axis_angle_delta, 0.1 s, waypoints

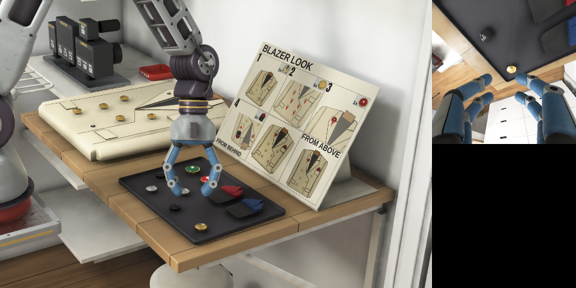R 638 -197 95, -19 -29 -94, 86 -51 -1, 38, tips 18 -27 147, 18 27 146, -18 27 147, -18 -27 146. Camera -33 -1248 744, 52 75 -40, 83 -56 3

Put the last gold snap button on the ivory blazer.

position: 0.2 -3.7 -4.0; rotation: 0.24 -0.18 0.95 0.8; gripper: 3.9; thumb: 0.0 0.0 0.0; index: 0.0 0.1 0.0; middle: 0.0 0.0 0.0; ring: 0.0 0.0 0.0
